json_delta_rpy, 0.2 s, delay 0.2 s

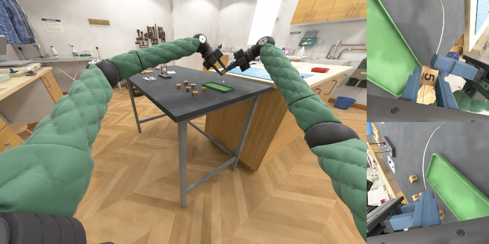R 981 113 984, 0 81 -59, 11 -58 -81, 0. L 952 124 980, 22 -70 -68, 12 -67 73, 24. Camera 146 37 1108, 78 33 -53, 39 -92 0

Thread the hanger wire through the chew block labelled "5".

{"right": {"grip": 0.22}, "left": {"position": {"x": -0.4, "y": -0.4, "z": -0.5}, "grip": 0.00}}
